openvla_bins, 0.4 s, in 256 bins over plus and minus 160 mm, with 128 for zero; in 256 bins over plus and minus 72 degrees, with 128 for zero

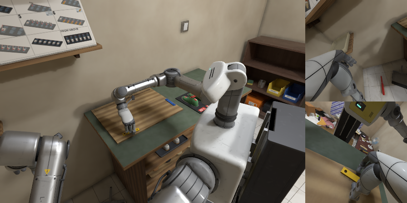R -128 179 1074, 4 84 53, 44 46 -77, 18, tips 16 27 122, 17 75 123, 7 47 80, -11 44 71. L -382 238 583, 3 83 56, 84 28 -46, 104, tips 9 10 133, 25 -112 135, 7 -113 135, -11 -113 131. Base. Camera 761, -3 -83 -56

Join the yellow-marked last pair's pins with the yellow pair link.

128 129 128 128 128 128 46 128 128 128 128 128 128 128 128 128 128 128 128 128 128 128 128 128 128 255 128 128 128 128 128 128 128 128 128 128 128 128 128 128 128
